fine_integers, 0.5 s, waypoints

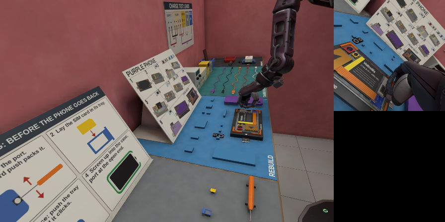R 203 -494 840, 0 0 -100, 50 -87 0, 0, tips 14 34 91, 16 43 92, 5 36 62, -9 34 56, -18 32 50. Base. Camera 828 -134 1201, -49 -75 -45, -79 60 -12
20332,-49444,84011,-30364,-8053,43,0,1442,3419,9093,1595,4342,9209,489,3601,6212,-871,3352,5578,-1813,3237,5010,0,0,0

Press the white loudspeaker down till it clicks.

20396,-49555,82744,-30403,-8083,-80,0,1462,3593,8913,1626,3929,9022,499,3653,5753,-865,3402,5180,-1735,3275,4716,-4,0,0
